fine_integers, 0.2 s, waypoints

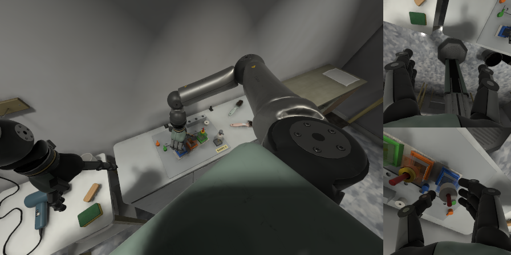R 455 -243 121, -1 3 -100, -49 87 3, 46, tips 0 -32 145, 23 31 146, 0 31 147, -23 31 147. L 391 124 381, 0 0 -100, 0 -100 0, 126, tips 0 76 145, 23 -74 147, 0 -74 147, -23 -74 147. Base. Head -39 53. Camera 113 -48 801, 46 -38 -80, -63 -78 0
45528,-24314,12097,7925,-30354,-478,4585,0,-3247,14508,2303,3051,14647,0,3108,14689,-2303,3076,14659,39140,12409,38076,-31408,-22,37,12610,0,7575,14486,2303,-7409,14653,0,-7409,14653,-2303,-7409,14653,0,0,0,-6796,9264

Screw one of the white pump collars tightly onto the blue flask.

45685,-24149,12114,15290,-27365,-348,4578,0,-3355,14463,2303,3065,14644,0,3060,14683,-2303,3066,14661,39148,12432,38064,-31418,-20,50,12610,0,7576,14485,2303,-7410,14652,0,-7410,14652,-2303,-7410,14652,-14,-20,-2,-6789,9264
